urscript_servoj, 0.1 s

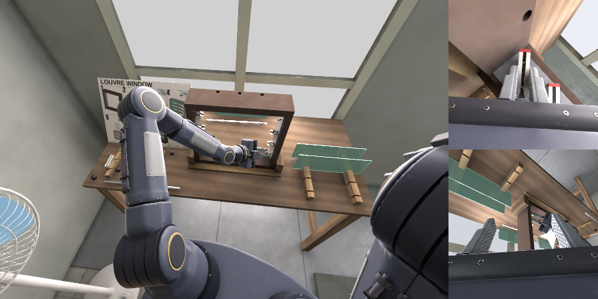R joints -65 39 -110 94 -133 -91 75, 425 -243 377, 22 38 -90, -87 50 0, 81. L joints 25 58 24 107 -36 -24 98, 582 74 78, 67 -57 -48, 68 20 71, 15. Torso joints 502. Base. Camera 43 30 749, 57 24 -78, 39 -92 0
servoj([-1.1301, 0.6722, -1.9160, 1.6448, -2.3138, -1.5957, 1.3127]) # right
rq_move(67) # right
servoj([0.4306, 1.0129, 0.4219, 1.8708, -0.6334, -0.4210, 1.7025]) # left
rq_move(220) # left
set_torso([0.502])
set_base([0.000, 0.000, 0.0000])

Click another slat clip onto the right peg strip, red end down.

servoj([-1.1274, 0.6721, -1.9136, 1.6436, -2.3135, -1.5957, 1.3128]) # right
servoj([0.3988, 1.0242, 0.4105, 1.8555, -0.6027, -0.4259, 1.6929]) # left
rq_move(255) # left
set_base([0.000, 0.000, 0.0003])
